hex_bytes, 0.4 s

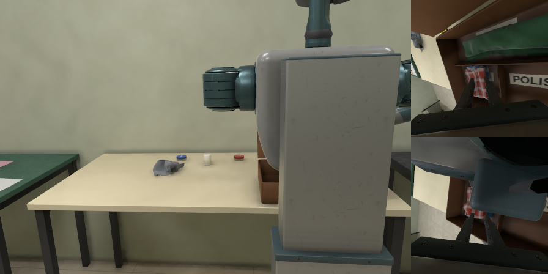R 366 448 1146, -57 81 15, 81 59 -8, 32. L 376 448 1234, -60 80 0, 80 59 -13, 30. Base. Camera 535, -1 23 97, 100 4 0

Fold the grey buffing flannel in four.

81C6E86EF5E07FF7DBBF67E86E96EF5D080880CC45800800800
